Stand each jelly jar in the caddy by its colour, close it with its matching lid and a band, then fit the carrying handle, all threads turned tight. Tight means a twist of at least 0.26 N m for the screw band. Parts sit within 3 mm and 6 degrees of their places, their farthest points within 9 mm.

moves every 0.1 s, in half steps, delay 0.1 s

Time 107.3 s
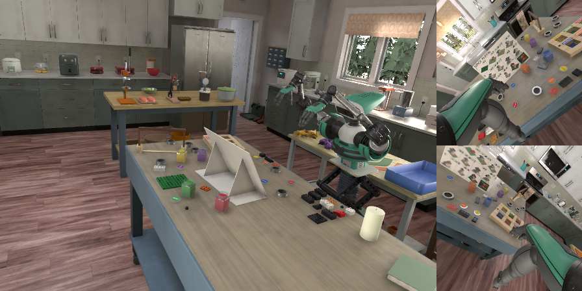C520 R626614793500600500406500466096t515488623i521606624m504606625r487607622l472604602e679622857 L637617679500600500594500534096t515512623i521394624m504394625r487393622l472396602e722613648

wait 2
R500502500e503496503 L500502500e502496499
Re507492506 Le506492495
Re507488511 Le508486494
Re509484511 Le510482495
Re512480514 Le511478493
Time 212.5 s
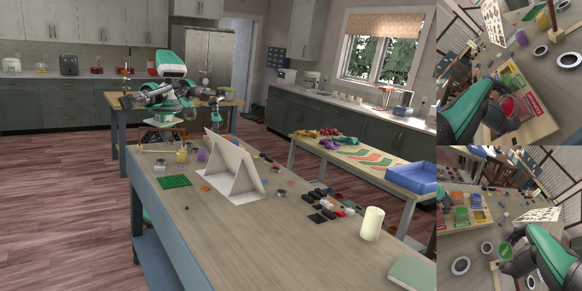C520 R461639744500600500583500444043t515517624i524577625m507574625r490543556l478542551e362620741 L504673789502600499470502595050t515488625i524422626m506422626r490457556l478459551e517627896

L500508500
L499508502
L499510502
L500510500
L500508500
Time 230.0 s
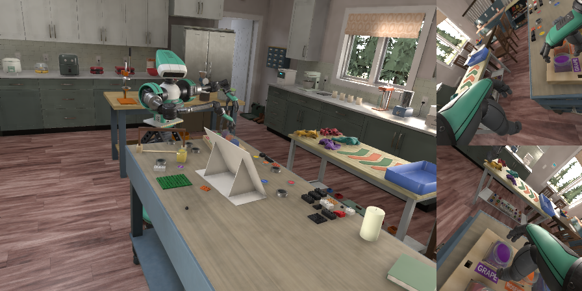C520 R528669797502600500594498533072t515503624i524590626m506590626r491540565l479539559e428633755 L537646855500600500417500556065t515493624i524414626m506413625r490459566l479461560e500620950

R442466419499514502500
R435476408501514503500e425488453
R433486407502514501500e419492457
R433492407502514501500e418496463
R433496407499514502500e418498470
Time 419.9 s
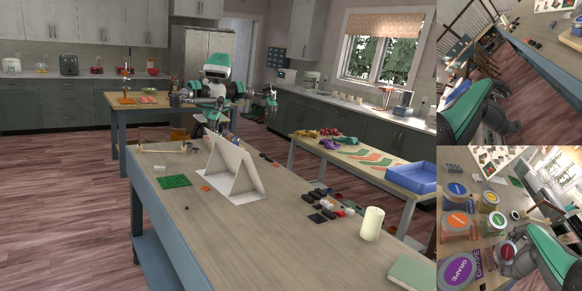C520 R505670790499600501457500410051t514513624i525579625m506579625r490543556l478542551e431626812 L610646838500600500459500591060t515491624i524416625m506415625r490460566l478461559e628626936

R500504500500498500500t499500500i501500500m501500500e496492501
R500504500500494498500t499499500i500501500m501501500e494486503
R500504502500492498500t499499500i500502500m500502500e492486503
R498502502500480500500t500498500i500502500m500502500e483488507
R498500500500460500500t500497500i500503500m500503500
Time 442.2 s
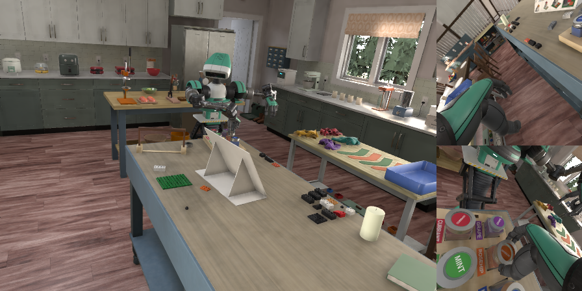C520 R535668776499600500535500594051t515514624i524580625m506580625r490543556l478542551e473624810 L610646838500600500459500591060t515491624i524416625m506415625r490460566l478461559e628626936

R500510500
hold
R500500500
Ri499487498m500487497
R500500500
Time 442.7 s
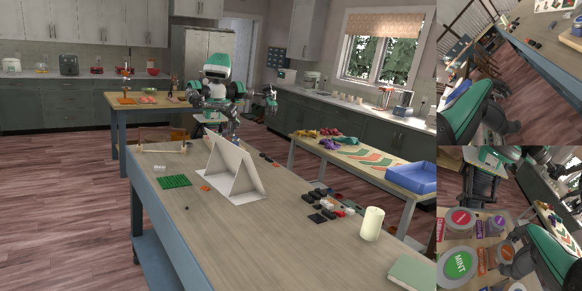C520 R535669776499600500535500594051t515514624i523581626m506580626r490543556l478542551e473625810 L610646838500600500459500591060t515491624i524416625m506415625r490460566l478461559e628626936

hold
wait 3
R500500500500512500500
R500502500500534500500
R498504500500562500500
R498506500500588500500
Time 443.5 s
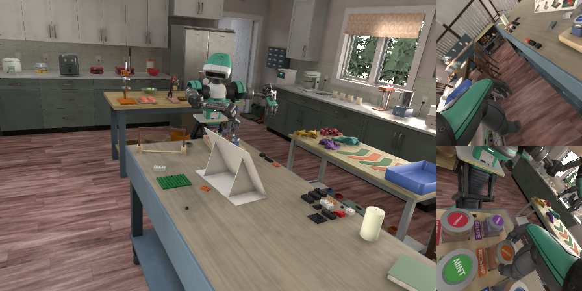C520 R535669776499600500544501590051t515514624i524580625m506580625r490543556l478542551e469626809 L610646838500600500459500591060t515491624i524416625m506415625r490460566l478461559e628626936

R498504500500604500500
R498504500500608500500
R498504502500610498500
R500504502498610498500
R498504502500610500500
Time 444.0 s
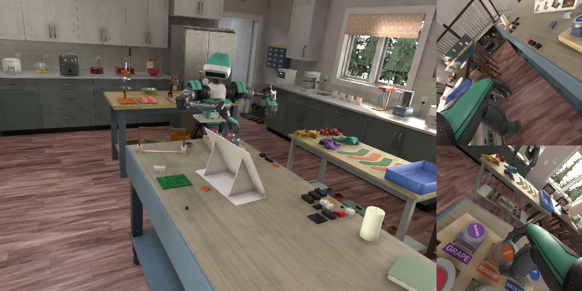C520 R535669776499600500599501515051t514514624i524580625m506580625r490543556l478542551e437628810 L610646838500600500459500591060t515491624i524416625m506415625r490460566l478461559e628626936

R498504502500608500500
R500504502500608500500
R500504502498608500500
R500504502498610500500t504525495
R500504502498610500500
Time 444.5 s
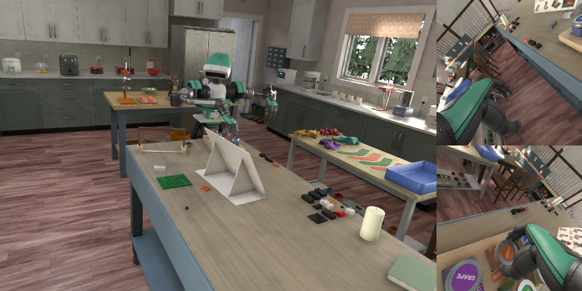C520 R535669776500600501577501436051t513514624i524580625m506580625r490543556l478542551e433625811 L610646838500600500459500591060t515491624i524416625m506415625r490460566l478461559e628626936

R500504502500610500500
R500506502500610500500t504526495i498487498
R502506502498610502500
R502504502499610504500
R500504502500596502500
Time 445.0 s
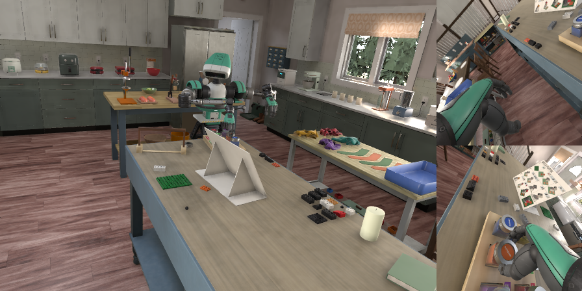C520 R535670776502600500491501400051t515514624i524580625m506580625r490543556l478542551e450625808 L610646838500600500459500591060t515491624i524416625m506415625r490460566l478461559e628626936

R500504502500576502500
R500504502500548502500
hold
hold
R500500500500500500500
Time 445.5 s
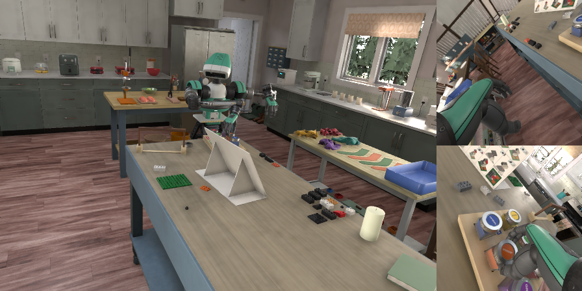C520 R535670776501600500440501420051t515514624i524580625m506580625r490543556l478542551e465627809 L610646838500600500459500591060t515491624i524416625m506415625r490460566l478461559e628626936

hold
R500500500
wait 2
R500502502500498502500t501515498i499493499m501493498
R502504502501496504500t500501500i500499500m500499500e502488500
R502504502501494504500t500499500i500501500m500501500
R500502500500488502500t500498500i500501500m500501500
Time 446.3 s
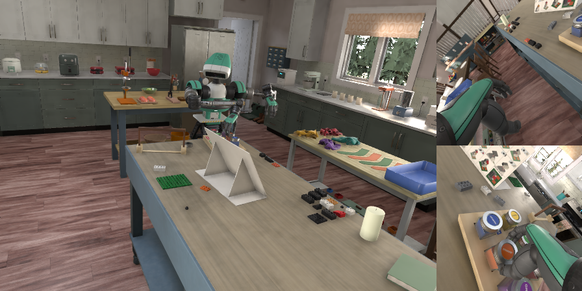C520 R535670777500600500441500419053t516513624i524582625m506581625r490543556l478542551e466626809 L610646838500600500459500591060t515491624i524416625m506415625r490460566l478461559e628626936

R500502500500472500500t500498500i500502500m500502500
R500500500500452500500t500497500i500502500m500502500
R498500500500424500500t500492500i500507500m500507500r500499502l500499501
R498498500500402498500t500494500i500505500r500498506l501498505e404492499
R496500501500390498500m500503500r500499504l500499504
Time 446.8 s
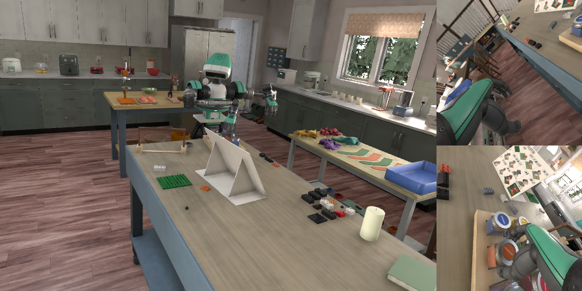C520 R535670777499600500480500402064t516507624i524587625m506587625r490543557l478541551e457625808 L610646838500600500459500591060t515491624i524416625m506415625r490460566l478461559e628627936

R498498500500386500500r500497504l500499503
R498500500502386500500r500498504l501498503e413504516
R500500500502388498500l501498503
R498498498502392498500
R500498498502394498500r500500502l500500502
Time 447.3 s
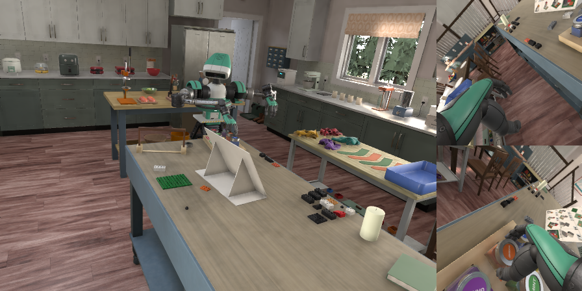C520 R535671777499600499571500429068t516505624i524588625m506588625r490539564l479538557e435625811 L610646838500600500459500591060t515491624i524416625m506415625r490460566l478461559e628627936

R500498498502398498500
R499498496502400498500r500501501l500501501
R500498498502398498500r500501501l500501501e541514491
R502500498502394498500
R502498500500400498500t500504500i500497500m500498500
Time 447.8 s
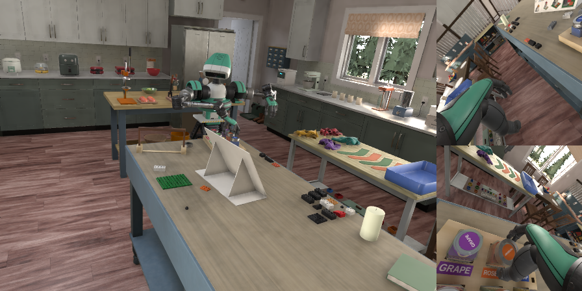C520 R535670776500600500599500512068t516505624i524588625m506588625r490540566l478539559e436629811 L610646838500600500459500591060t515491624i524416625m506415625r490460566l478461559e628627936

R502500502500420498500t500516499i499491500m500493499r500500498l501500498
R502498500500448500500t500505500i500497500m500498500r499500500l501500500
R500498500500476500500t499498500r500500501
Ri500503500r500500501l500500501
Rt499497500
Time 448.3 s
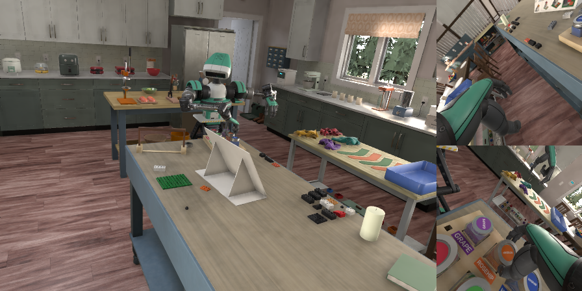C520 R535670776501600500581499558060t515510624i524584625m506585625r490540566l479539559e451631808 L610646838500600500459500591060t515491624i524416625m506415625r490460566l478461559e628626936

Rt500499500
Rt500506500i500495500m501495500
Rt500506500
Ri500495500m500495500
Rt500501500i500499500m500499500
Rt501520497i499491499m499491498r500500498l500500499
Rt503539490i499481497m499481495r500500497l500500497
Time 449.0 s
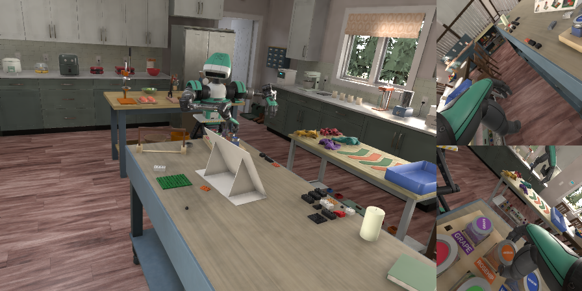C520 R535670776501600500581499558054t515511624i524581625m506582625r490540566l479539560e451631808 L610646838500600500459500591060t515491624i524416625m506415625r490460566l478461559e628626936

Rt505552480i498474494m499474491r500500497l501500497
Rt505549482m500476492r500500497
R500498500500502500500t504546485m500476493r500500497l501501497
R500498500500506500500t503539488i498479496m500480494r500500497
R500498502500516500500t502531492i498483497m500484496r500500497
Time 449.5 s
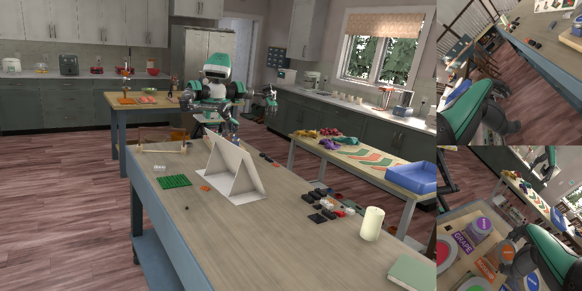C520 R535670776501600500582499557050t515514624i524579625m506580625r490540561l479540555e450631808 L610646838500600500459500591060t515491624i524416625m506415625r490460566l478461559e628626936

R500498500500532500500t502523496i498488499m501488498r500501497l500500498
R500500500500556500500t502516498i498492500m501491499l500500498e446492506
R500500500500580500500t502513499i498494500m500493499r500501497l500500498
R498500502498594500500t501510499i499495499m500495499l500501498
R498500502500598500500t501509499i499495499r499501499l500501499
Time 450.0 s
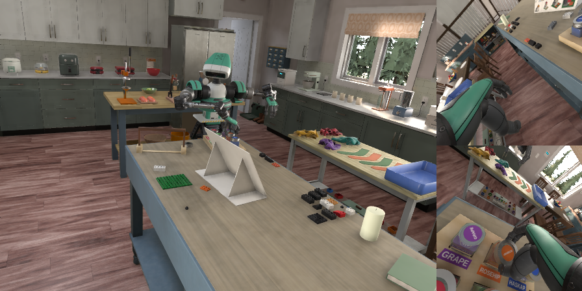C520 R535670776500600500599500515052t515513625i524579626m506580626r490541557l479540552e440630810 L610646838500600500459500591060t515491624i524416625m506415625r490460566l478461559e628626936

R500502502500600500500t501514498i499493499m500493498r499502500l500501500
R500502502500600500500t503523496i498489498m500488497
R500500502500600500500t504534492i498483497m500483496r500501500e504478497
R500500502500600500500t505537490i498482497m500482495
R500500502500602500500t505536491r500500499
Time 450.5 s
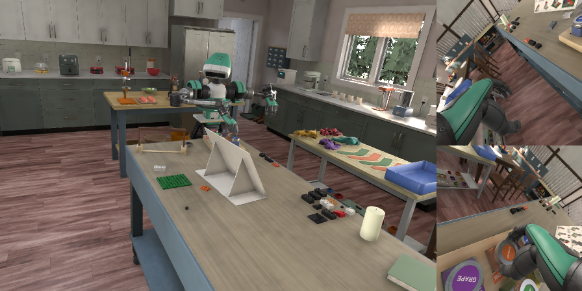C520 R535670776500600500575500434050t514514624i524579625m506580625r490543557l478541552e432625811 L610646838500600500459500591060t515491624i524416625m506415625r490460566l478461559e628626936

R500500502498602502500t504533492i498483497m500483496l500501499
R502500502498602502500t504530494i498484498m500484497e581490485
R502500502500600502500t504525495i498487498m500487497
R500500502500600502500t504520497i498489499m500489498
R500500502500602502500t503516498i498491499m500491498e597502497
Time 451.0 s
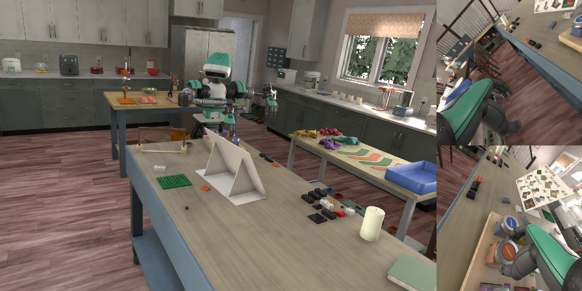C520 R535670776501600499497499400051t514514624i524579625m506580625r490543556l478542551e447623808 L610646838500600500459500591060t515491624i524416625m506415625r490460566l478461559e628626936

R503500504501592504500t502513498i498492499m500492498e588484502
R503500504501572504500e574470507
R501498504500546502500t503519497i498489499m501489498e544472506
R501498504502522502500t504528494i498484497m500484496
Rt504534492i498482497m500482496
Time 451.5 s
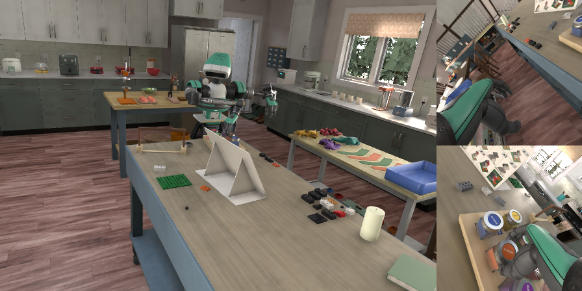C520 R535671776500600499440499420051t515514624i524580625m506581625r490543556l478542551e465619809 L610646838500600500459500591060t515491624i524416625m506415625r490460566l478461559e628626936

Rt503533492
Rt503532493
Rt501516498i499491499m500491498
R500500502500498500500t500500499i499500500m500500499e496492501
R500500502500494500500t500499500i500501500m500501500e496482501
R500498502500492500500t500498500i500501500m500501500e494480501
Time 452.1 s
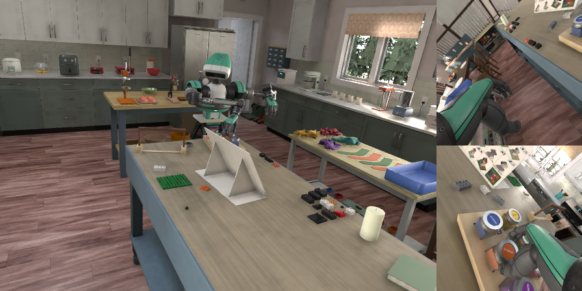C520 R535671776499600500439499420052t515514624i524580625m505581625r490543556l478542551e466619809 L610646838500600500459500591060t515491624i524416625m506415625r490460566l478461559e628627936

R500498502500482500500t500498500i500501500m500501500e484488499
R500498502502464500500t500498500i500502500m500502500
R498502502502438502500t500493500i500507500m501507500r500499502l501498502
R498500500500412500500i500508500m501508500r500498506l500499503
R498500500500396500500i500504500m501504500r500499505l501498506
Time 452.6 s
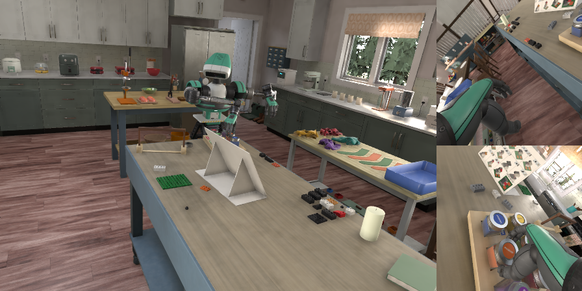C520 R536671777499600500470500405064t515508624i524587625m506587625r490542557l478541552e455616808 L610646838500600500459500591060t515491624i524416625m506415625r490460566l478461559e628626936

R496498501500392500500t500499500m500499500r500499503l500499504
R498498500500390500500i500498500m500498500r500500502e409506512
R498500500502390498500r500500502l500500502
R500500498502392498500r500500502
R498500498502398498500r500500502
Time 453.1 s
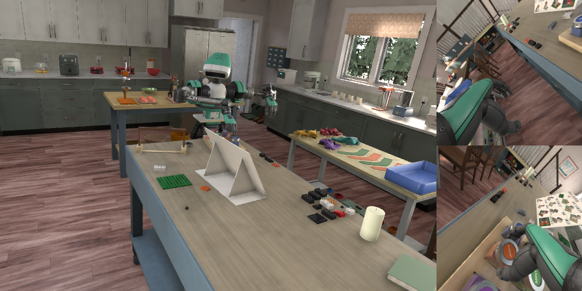C520 R535671777499600499553500415068t515505624i524589625m506589625r490541563l478540557e437617810 L610646838500600500459500591060t515491624i524416625m506415625r490460566l478461559e628626936

R499498496502404498500r500500502l501500501
R499500496502406498500
R499500496502404498500l500500501
R500498498500398498500r500499501l500499501
R502498500500394500500t500503500i500498500m500498500e566522484
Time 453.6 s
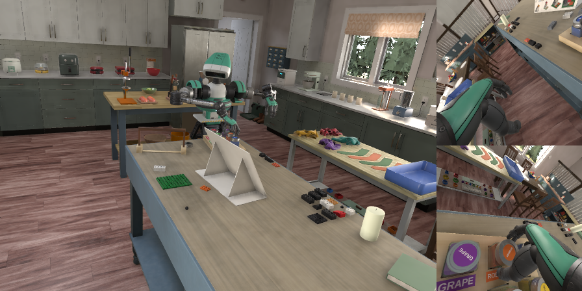C520 R535671776500600500600500494068t515505624i524588625m506589625r490541565l478540559e436625810 L610646838500600500459500591060t515491624i524416625m506415625r490460566l478461559e628626936

R502500500500408500500t500505500
R502498500502432498500t500517499i499492500m500492499r500500498l501500498
R500498500500462498500t500503500i500499500m500499500r500501500l501500500
R498500502500484500500t500497500m500500501r500500501
R500500502t499494500m500502500l500500501
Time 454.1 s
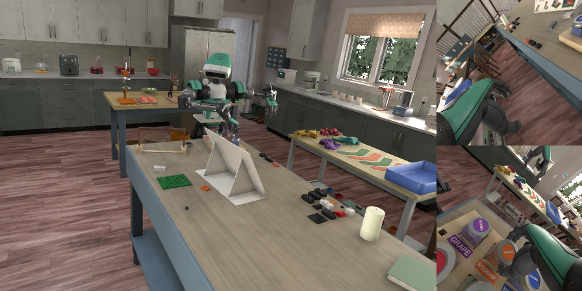C520 R535671776501600500586499551055t516513624i523583625m506583625r490540565l479539558e447627808 L610646838500600500459500591060t515491624i524416625m506415625r490460566l478461559e628626936

Ri500501500
Rt500499500
hold
R500498498t500503500i500498500m500498500
R500498498500502500500t500506500i500495500m500495500
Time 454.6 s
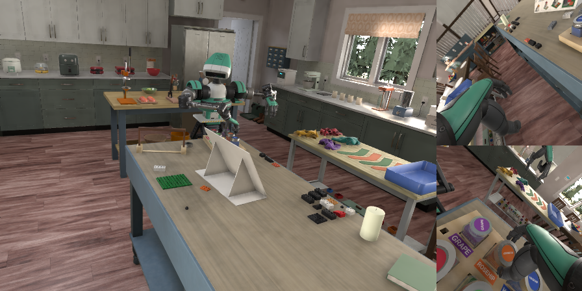C520 R535671776501600500585499553062t515508624i524586625m506585625r490540566l479539560e448627808 L610646838500600500459500591060t515491624i524416625m506415625r490460566l478461559e628626936

R500498500500504500500
R498500500500508500500t500505500i500495500m500495500
R500500502500512500500t500499500i500493500m500494500
R500500502500526500500t501506500i500497500m500497500
R498500500500544500500t502528495i499488498m500488497r500500498l500501498e456486506
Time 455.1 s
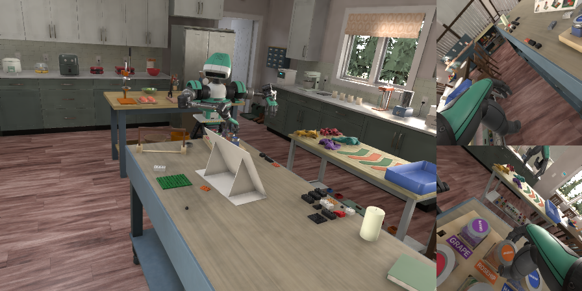C520 R536670776501600500589499546054t514510624i524579626m506579625r490540566l479539560e447627808 L610646838500600500459500591060t515491624i524416625m506415625r490460566l478461559e628626936

R496500499498570500500t505548486i498480496m499481494r500500497l501500497
R498500500498590500500t506553480i497475494m499476492l501500497
R500500502500598500500i497474494r500500497l501500497
R500500502500596498500t506553479i497471493m500473491r500500497
R502500502500594500500r500500497l500500498
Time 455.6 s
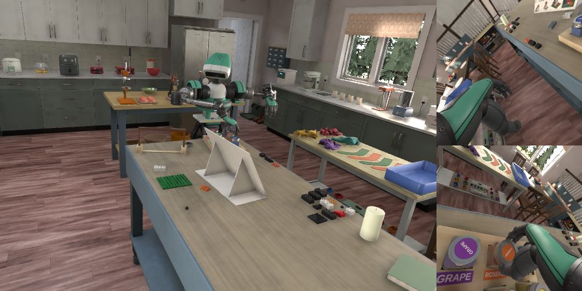C520 R535671776500600499598500480049t514514624i524579625m505579625r490540562l479539556e434622811 L610646838500600500459500591060t515491624i524416625m506415625r490460566l478461559e628626936

R502502502500596500500t507552478m500472490r500500497l500500498e504488499
R502502502500592500500
R502500502500576498500t509552479i496472493m499473491r500501497l500501498
R502500502500558500500
R502500500500550502500t509550480i496473493l500501498
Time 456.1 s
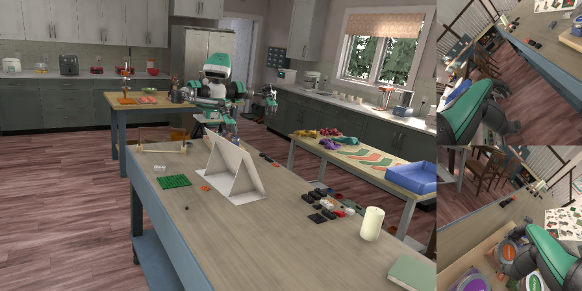C520 R535671776501600499555499416049t514514624i524579625m505579625r490540558l479540552e436619810 L610646838500600500459500591060t515491624i524416625m506415625r490460566l478461559e628626936

R502502500500548502500t508549481m500474491r500501499l500501499
R502502502500548500500
R500500502500548500500t506549482i498474494m500476492r499501499l500501499
R502502502500546502500r499501499e546490494
R502502502500546502500m500475492
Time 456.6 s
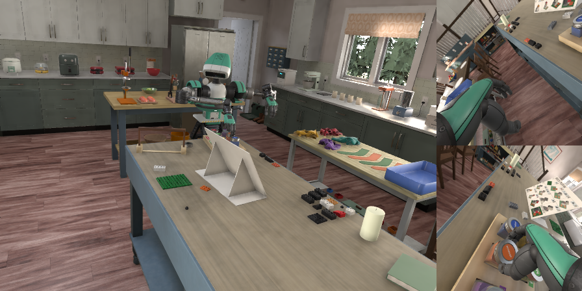C520 R535671776501600499521499402049t514514624i524579625m505579625r490541557l478541551e442619809 L610646838500600500459500591060t515491624i524416625m506415625r490460566l478461559e628626936

R500502502500548502500t509548482r500502499
R500502502500546502500e546492498
R498500500500536502500t514545484i496475494m499474491
R498500500500494500500
Rt519544485i495477494m499474491
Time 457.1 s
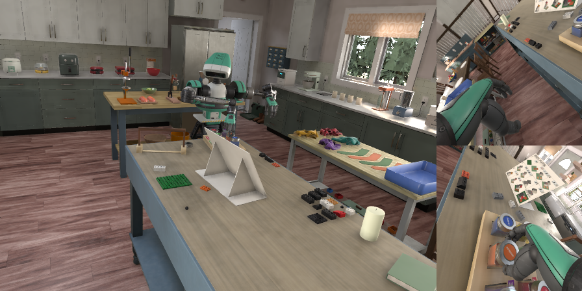C520 R536671776500600499489499401048t506515623i527578625m507580626r490543556l478542551e452616808 L611646838500600500459500591060t515491624i524416625m506415625r490460566l478461559e628626936

hold
hold
hold
R500500502500498500500t512535491i496481497m499481495
R500500502500492500500t505512499i498494499m500493499
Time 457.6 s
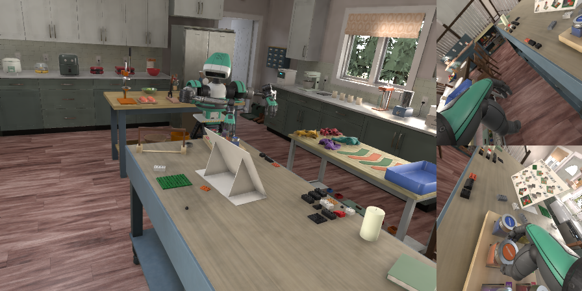C520 R535671776500600499499499400049t511515624i526578625m507580625r490543556l478542551e449617808 L610646838500600500459500591060t515491624i524416625m506415625r490460566l478461559e628626936

Rt500499500i500501500m500501500
Rt499499500i500501500
Rt499499500i500501500m500502500
Rt500498500i500502500m500502500
Rt501495500i500505500m500505500r500499501l500499501
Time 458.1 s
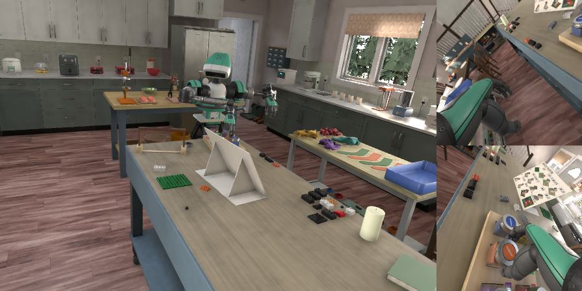C520 R535671777500600499502499400055t510512624i526581626m506583626r490543556l478542551e449617808 L610646838500600500459500591060t515491624i524416625m506415625r490460566l478461559e628626936

R500498500t503491500i499510500m500511500r500499502
Rt503493500i498508500m500509500r500498506l500499504
Rt503497500i498503500m500504500r500499504l501499504
Ri499499500m500498500r500499506l501499506
Rt501497500i499501500m500499500r500499505
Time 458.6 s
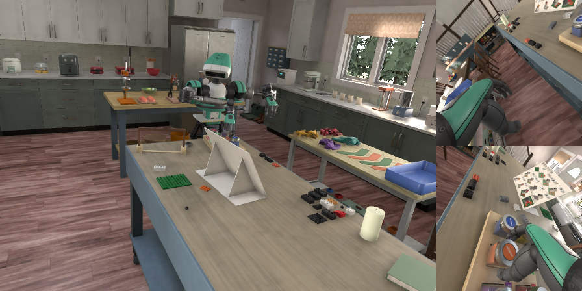C520 R535671777500600499502499400072t514504624i524590626m506592626r490541561l478540555e449617808 L610646838500600500459500591060t515491624i524416625m506415625r490460566l478461559e628626936

R500486500t501497500i499503500m500501500l500499504
R498466500l500500502
R479456496500490500500r500500501
R454462492500478500500
R431472488500468500500
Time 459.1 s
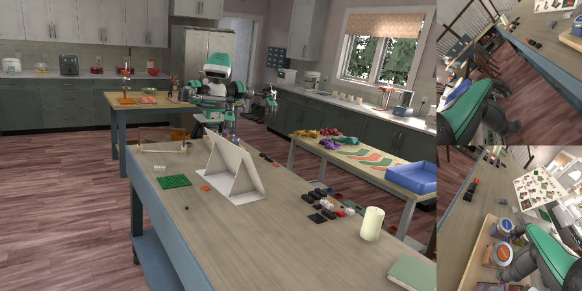C520 R533665776500600499506499400075t515502624i523592626m506593626r490540566l478539559e447615809 L611646838500600500459500591060t515491624i524416625m506415625r490460566l478461559e628626936

R420480486500464500500
R418488484502462500500
R420492486502462500500
R420492486500462500500
R418494486500462500500
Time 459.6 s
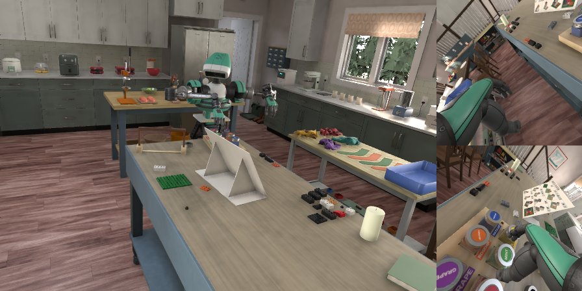C520 R513661772500600499537499407076t515502624i523592626m506593626r490540566l478539559e422616816 L610646838500600500459500591060t515491624i524416625m506415625r490460566l478461559e628626936

R418494486500462500500
R418496484500462500500
R418500484500462500500
R418502484502462500500
R420508486502462502500
